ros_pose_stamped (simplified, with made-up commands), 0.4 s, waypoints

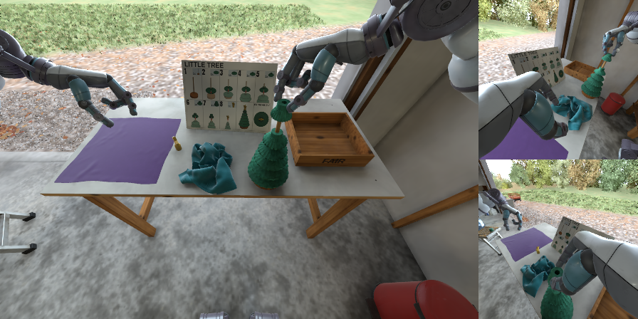R 582 -115 339, -24 45 -86, 87 49 1, 14, tips 22 34 153, 23 81 155, 9 56 79. L 628 355 259, -42 -48 -77, -75 66 1, 31, tips 21 -22 153, 22 -94 155, 9 -54 93. Base. Head 0 52. Camera 218 0 564, 62 0 -78, 0 -100 0
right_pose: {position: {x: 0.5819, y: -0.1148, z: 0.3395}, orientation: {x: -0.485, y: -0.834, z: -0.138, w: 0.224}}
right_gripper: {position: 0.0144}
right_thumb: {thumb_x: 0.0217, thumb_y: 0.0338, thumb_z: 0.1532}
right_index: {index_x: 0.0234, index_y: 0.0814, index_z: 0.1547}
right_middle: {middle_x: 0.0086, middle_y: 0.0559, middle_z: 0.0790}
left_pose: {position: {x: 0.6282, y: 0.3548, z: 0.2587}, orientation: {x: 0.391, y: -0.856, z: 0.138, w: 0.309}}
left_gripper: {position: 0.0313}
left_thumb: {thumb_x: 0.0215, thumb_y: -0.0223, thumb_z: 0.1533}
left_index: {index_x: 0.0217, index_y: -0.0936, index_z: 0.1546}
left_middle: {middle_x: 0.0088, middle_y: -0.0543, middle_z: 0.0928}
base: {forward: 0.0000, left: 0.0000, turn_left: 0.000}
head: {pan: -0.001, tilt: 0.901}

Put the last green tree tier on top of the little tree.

right_pose: {position: {x: 0.5818, y: -0.1148, z: 0.3346}, orientation: {x: -0.485, y: -0.834, z: -0.138, w: 0.224}}
right_gripper: {position: 0.0000}
right_thumb: {thumb_x: 0.0223, thumb_y: 0.0428, thumb_z: 0.1517}
right_index: {index_x: 0.0244, index_y: 0.0736, index_z: 0.1533}
right_middle: {middle_x: 0.0086, middle_y: 0.0560, middle_z: 0.0790}
left_pose: {position: {x: 0.6283, y: 0.3546, z: 0.2587}, orientation: {x: 0.391, y: -0.856, z: 0.137, w: 0.309}}
left_gripper: {position: 0.0312}
left_thumb: {thumb_x: 0.0216, thumb_y: -0.0217, thumb_z: 0.1533}
left_index: {index_x: 0.0214, index_y: -0.0935, index_z: 0.1545}
left_middle: {middle_x: 0.0088, middle_y: -0.0544, middle_z: 0.0930}
